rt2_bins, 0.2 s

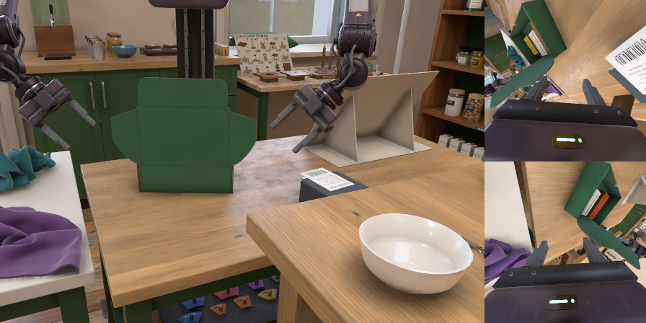R 515 -218 168, 5 70 -71, -56 61 56, 70. L 505 278 170, 6 -69 -72, 53 63 -56, 70. Base. Camera 1432 162 484, -92 1 -38, 0 100 3

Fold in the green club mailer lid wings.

0 128 128 128 128 128 128 92 132 128 128 125 126 126 92 128 128 128
